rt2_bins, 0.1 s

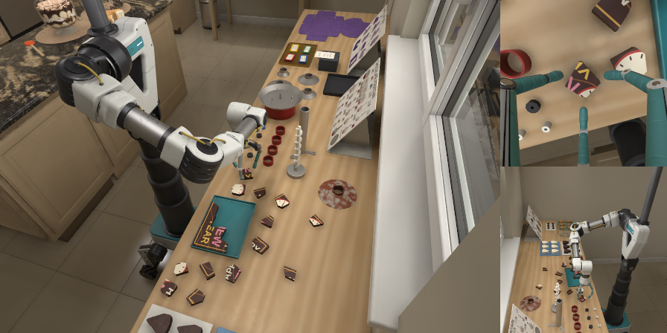R 354 80 37, 0 0 -100, -77 -64 0, 76, tips 0 -45 199, 38 22 199, -39 22 199. Base. Camera 703 -762 1002, -25 65 -72, 95 31 -5

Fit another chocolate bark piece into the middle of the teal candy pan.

0 128 128 123 128 128 128 156 128 130 128 126 127 128 130 127 128 128 128 128
